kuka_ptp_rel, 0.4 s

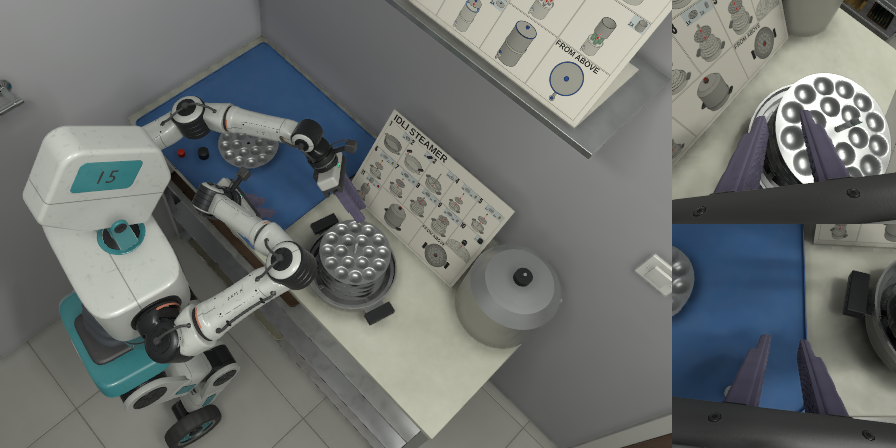R joints 118 12 -103 122 -105 79 111, 427 11 953, 58 5 -81, 4 -100 -3, 32. L joints 101 -2 -85 52 -75 62 19, 603 -170 1036, 25 -59 -77, -62 -71 34, 38. Torso joints 290. Base. Camera 55 -707 2394, 31 35 -88, 82 -57 6

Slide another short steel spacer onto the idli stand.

R: PTP_REL {A1 -4.64, A2 -7.84, A3 -2.94, A4 -4.09, A5 -5.13, A6 -2.27, A7 -0.48}
L: PTP_REL {A1 -0.05, A2 -0.04, A3 -0.04, A4 -0.03, A5 -0.03, A6 -0.04, A7 0.00}
